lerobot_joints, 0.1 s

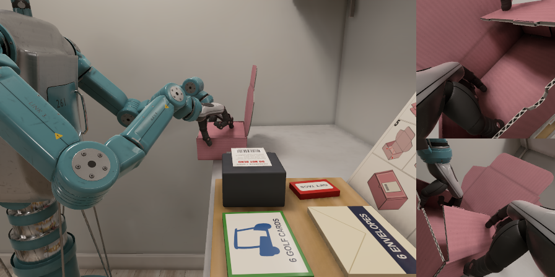R joints 48 21 -51 108 12 -57 42, 567 -2 904, 35 30 -89, 83 34 44, 51, tips 15 2 125, 15 92 125, 7 43 74. L joints 45 14 -23 89 25 -79 4, 605 149 837, 0 -2 -100, -93 36 -1, 41, tips 14 -9 124, 15 -86 126, 6 -44 73. Torso joints 258. Base. Camera 417 -763 1118, 14 95 -28, 99 -16 -4
{"right_j1.pos": 47.9, "right_j2.pos": 21.3, "right_j3.pos": -51.5, "right_j4.pos": 108.1, "right_j5.pos": 12.5, "right_j6.pos": -57.2, "right_j7.pos": 42.5, "right_grip.pos": 53, "right_thumb_x.pos": 15.2, "right_thumb_y.pos": 1.7, "right_thumb_z.pos": 124.6, "right_index_x.pos": 15.1, "right_index_y.pos": 92.4, "right_index_z.pos": 125.1, "right_middle_x.pos": 6.5, "right_middle_y.pos": 43.5, "right_middle_z.pos": 74.1, "left_j1.pos": 44.6, "left_j2.pos": 13.7, "left_j3.pos": -22.6, "left_j4.pos": 89.0, "left_j5.pos": 25.3, "left_j6.pos": -78.9, "left_j7.pos": 3.6, "left_grip.pos": 43, "left_thumb_x.pos": 14.4, "left_thumb_y.pos": -8.7, "left_thumb_z.pos": 123.9, "left_index_x.pos": 14.8, "left_index_y.pos": -85.9, "left_index_z.pos": 125.6, "left_middle_x.pos": 6.4, "left_middle_y.pos": -43.9, "left_middle_z.pos": 72.8, "t1.pos": 258.4, "forward.pos": 0.0, "left.pos": 0.0, "turn_left.pos": 0.0}

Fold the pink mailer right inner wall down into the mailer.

{"right_j1.pos": 47.5, "right_j2.pos": 20.9, "right_j3.pos": -51.5, "right_j4.pos": 107.6, "right_j5.pos": 11.3, "right_j6.pos": -56.5, "right_j7.pos": 42.9, "right_grip.pos": 53, "right_thumb_x.pos": 15.0, "right_thumb_y.pos": 1.7, "right_thumb_z.pos": 124.6, "right_index_x.pos": 15.0, "right_index_y.pos": 91.9, "right_index_z.pos": 125.4, "right_middle_x.pos": 6.5, "right_middle_y.pos": 43.5, "right_middle_z.pos": 74.2, "left_j1.pos": 44.5, "left_j2.pos": 13.5, "left_j3.pos": -23.1, "left_j4.pos": 86.8, "left_j5.pos": 25.1, "left_j6.pos": -78.8, "left_j7.pos": 3.3, "left_grip.pos": 47, "left_thumb_x.pos": 14.7, "left_thumb_y.pos": -5.9, "left_thumb_z.pos": 124.1, "left_index_x.pos": 15.0, "left_index_y.pos": -88.0, "left_index_z.pos": 125.9, "left_middle_x.pos": 6.4, "left_middle_y.pos": -43.9, "left_middle_z.pos": 72.1, "t1.pos": 257.7, "forward.pos": 0.0, "left.pos": 0.0, "turn_left.pos": 0.0}
